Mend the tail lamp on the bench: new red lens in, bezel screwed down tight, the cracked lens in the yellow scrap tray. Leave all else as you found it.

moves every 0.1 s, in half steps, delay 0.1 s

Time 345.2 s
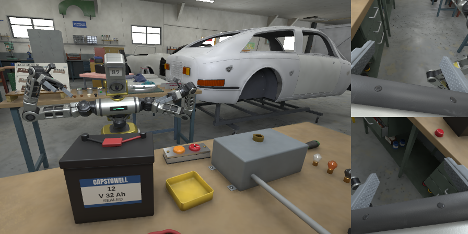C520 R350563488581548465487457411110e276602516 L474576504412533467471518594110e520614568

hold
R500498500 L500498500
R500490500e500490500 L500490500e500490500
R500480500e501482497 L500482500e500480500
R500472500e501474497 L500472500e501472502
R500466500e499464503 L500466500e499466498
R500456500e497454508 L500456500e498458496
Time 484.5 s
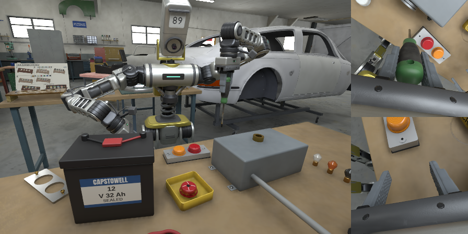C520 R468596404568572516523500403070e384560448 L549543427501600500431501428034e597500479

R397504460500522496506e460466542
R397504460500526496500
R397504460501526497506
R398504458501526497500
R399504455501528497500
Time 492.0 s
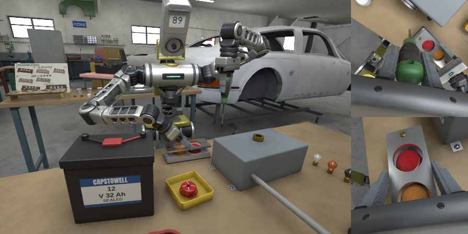C520 R514599420571567522530500405071e409571434 L549543427501600500431501428034e597500479

R499510498
R498512501
R498510501
R500508500
R500506500
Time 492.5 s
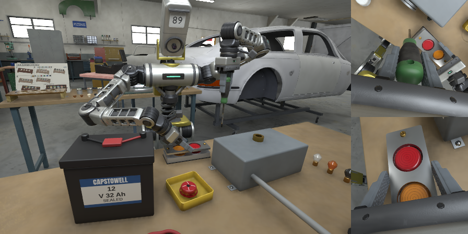C520 R514602420571567522529500404071e409572435 L549543427501600500431501428034e597500479

hold
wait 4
R500500500
R502502499
hold
R500504500
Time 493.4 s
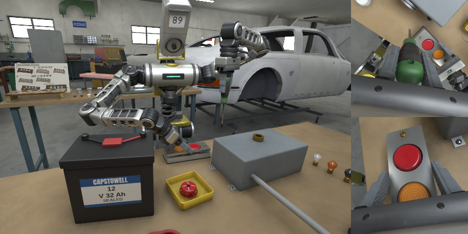C520 R514603420571567522529500404071e409572435 L549543427501600500431501428034e597500479

hold
R500504500
R500506500
R500506500
hold
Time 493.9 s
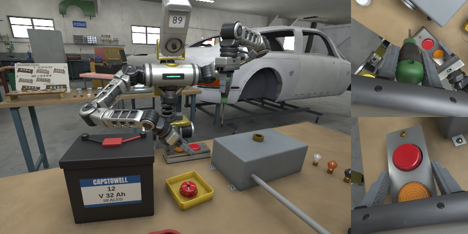C520 R514604420571567522529500404071e409573435 L549543427501600500431501428034e597500479

R500502500
hold
hold
hold
R500500500500502500523
hold
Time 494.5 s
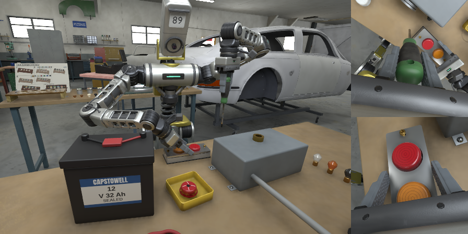C520 R514605419571567522529500404071e409573435 L549543427501600500431501428034e597500479

hold
hold
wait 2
R490500498 L488502497500498500500
R477500493 L473504492500494500500
R457500486 L449506488500490500500
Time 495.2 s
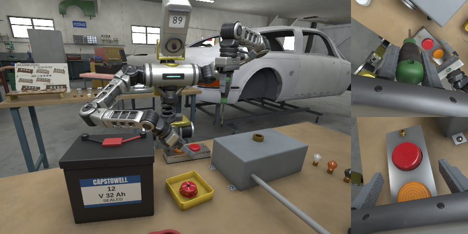C520 R514605419571567521528500404094e408573436 L548543427501600500431501428034e596499479

R444500483 L431508483500488500500
R440504483500498496500 L421510480500488500500
R444508483503498492500 L419510479500486500500
R454512485505500487500 L417510480498486501500
R464514488507500482500 L417510480498486501500
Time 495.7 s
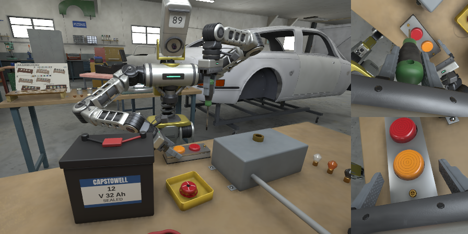C520 R500605415573565522529500404094e398571441 L530546423501600501440501420034e583497469

R475514494506500484500 L417510480501486502500
R485510496504500489500 L417512480501486502500
L419512479498486501500
R498502501499500498500 L423514480498486501500
R500500500 L434520484500490500500
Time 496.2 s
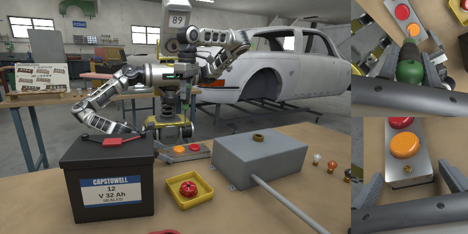C520 R494608413580555524529500404094e394574446 L507549417501600500451501413034e564496460

L446526487500494500500
L460532489
L471534493
L479526496
L488518497
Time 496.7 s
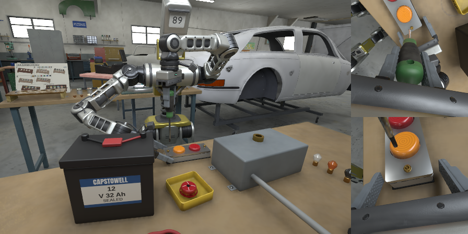C520 R494608413580555524529500404094e394574446 L493556414501600501455501410034e552500455

L494508496
hold
hold
hold
R500500500500500500466
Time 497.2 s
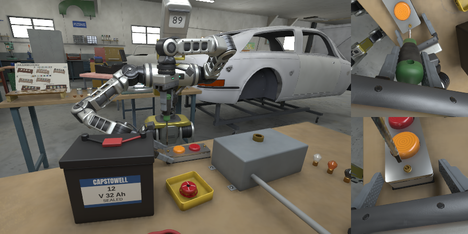C520 R494608413580555524529500404094e394574446 L491558413501600500455501411034e550502454

hold
hold
hold
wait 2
L504514498499498498500
L505528496
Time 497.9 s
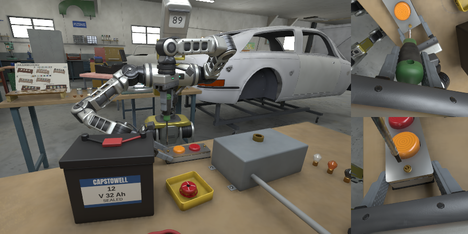C520 R494608413580555524529500404071e394574446 L491558413501600500456500410034e550502454

L503526497499500498500
L501518497
L500516500e496500500
L500516500500508500500
L501510502500544500500
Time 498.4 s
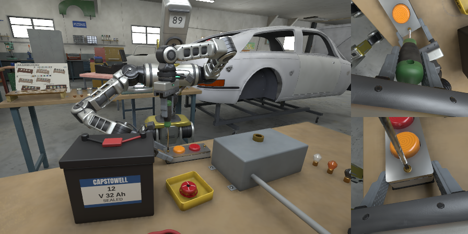C520 R494608413580555524529500404071e394574446 L492564413502600500455501411034e550503454

L501510502500582500500
L501510502500602500500
L501510502500606500500
L500510500500606500500
L500510500500606500500
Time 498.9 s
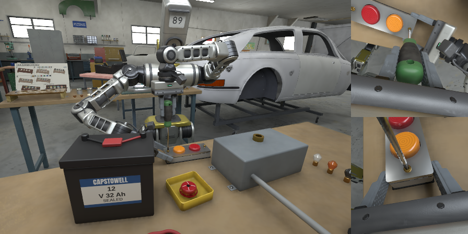C520 R494608413580555524529500404071e394574446 L492564413502600498405501470034e552506452

L502510499501606502500
L502510499501598502500
L500510500501562502500
hold
L498510501499504503500
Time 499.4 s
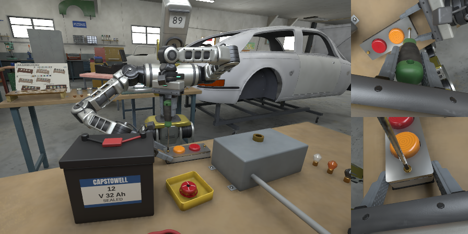C520 R494608413580555524529500404071e394574446 L492564414501600498410502543034e554511451

hold
hold
L499510498501544502500
L501510497501588502500
L502510499501604502500
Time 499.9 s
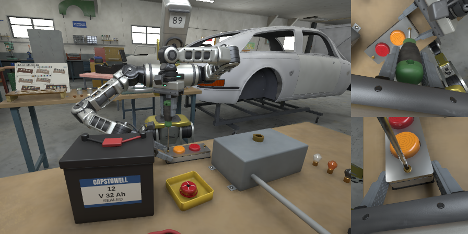C520 R494608413580555524529500404071e394574446 L493564414501600498422502562034e555511450

L500510500501606502500
L499510498501606502500
L499510498503606501500
L499510498503606503500
L499510498503606503500
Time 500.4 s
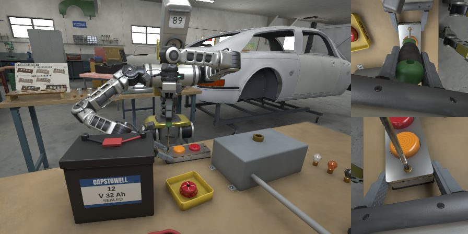C520 R494608413580555524529500404071e394574446 L493564413499600499508502600034e556516449

L499510498503606501500
L497510499503606501500
L498510501503606501500e498512496
L498510501503606501500e497508497
L498510501503606501500
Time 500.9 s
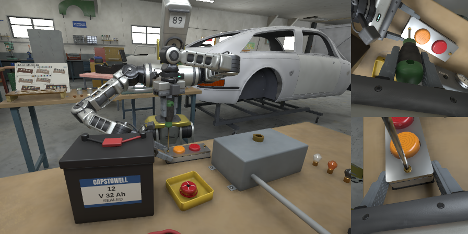C520 R494608413580555524529500404071e394574446 L493564413499600500587501549034e556519448

L497510499503606501500
L497510499504606500500
L498510501504598500500
L498510501502562499500
L499510503502524499500
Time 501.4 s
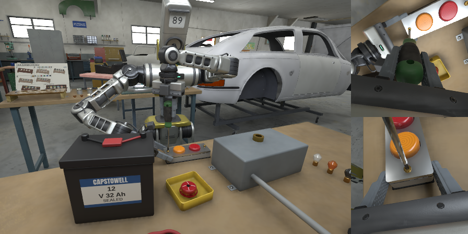C520 R494608413580555524529500404071e394574446 L493565412500600501592501460034e554521447

hold
hold
L502500499503500501500
L502492499501492502500
L503490501501452502500
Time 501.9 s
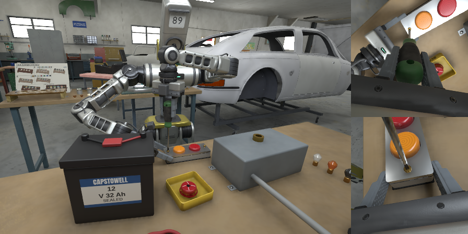C520 R494608413580555524529500404071e394574446 L493564412500600502590501456034e554521447

L503494501500410500500
L503498501500392500500
L503500501500388500500
L503500503500386500500
L502500504500386500500
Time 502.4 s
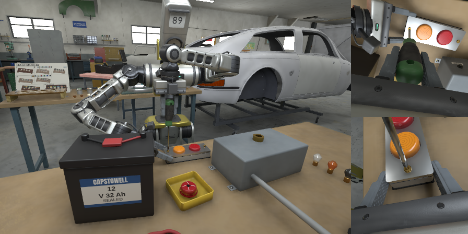C520 R494608413580555524529500404071e394574446 L493563412499600501591501541034e555519448

L501498502500386500500
L499500503500386500500
L499500503500386500500
L499500503500386500500e499478507
L498500501500386500500
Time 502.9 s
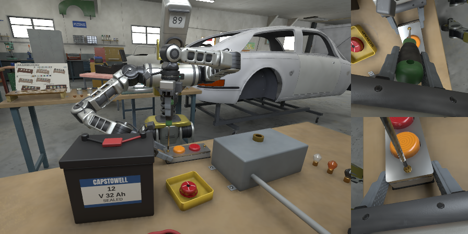C520 R494608413580555524529500404071e394574446 L493563413499600499508501600034e556516449

L496500502500386500500
L496500502500386500500
L498500501499386498500
L497500499500386500500
L497500499500386500500
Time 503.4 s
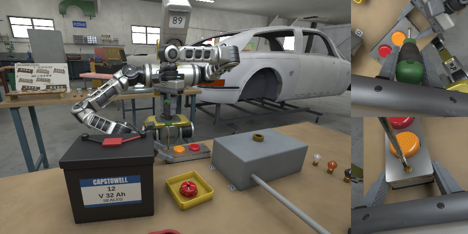C520 R494608413580555524529500404071e394574446 L493563413501600499416501555034e555511451

L497500499500386500500
L497500499500386500500
L499500498500386500500
L499500498500386500500
L498500496500386500500e487476510
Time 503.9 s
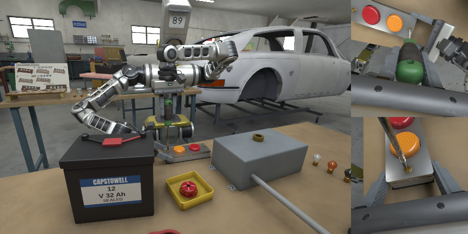C520 R494608413580555524529500404071e394574446 L492563413501600500412501453034e552507452

L501500497500394500500
L500508500500434500500
L500516500500484500500
L500512500500544500500
L499508503500590500500
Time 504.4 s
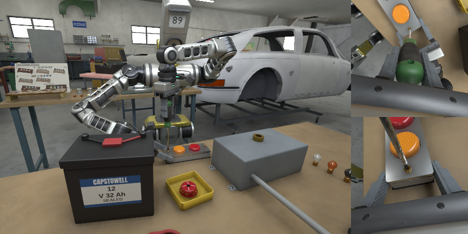C520 R494608413580555524529500404071e394574446 L492565413501600500450501413034e550503454

L501508502500612500500
L501508502500616500500
L503506501500616500500
L503506501500616500500
L503506501500616500500
